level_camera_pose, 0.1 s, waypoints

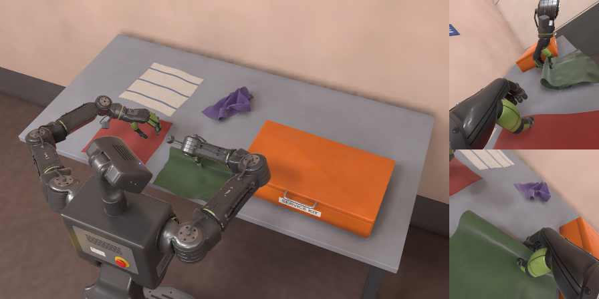R -119 1533 1319, -3 100 -5, 44 5 89, 10, tips 16 37 123, 24 59 126, 4 64 124, -12 66 121, -28 67 109. L -330 1492 1447, 42 90 -9, -91 42 -1, 41, tips 15 -19 124, 21 -75 125, 4 -74 125, -12 -75 122, -28 -77 109. Base. Camera 1562, -2 74 67, 100 2 0
R470883580497600495544505589010t500500500i500500500m500500500r500500500l500500500 L417873612542590491409542499041t500500500i500500500m500500500r500500500l500500500 B500500500

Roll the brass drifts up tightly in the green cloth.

R471885582497600495547505588000t503526489i496480492m500496499r500498500l500498500 L417873612542590492409542499041m500499500
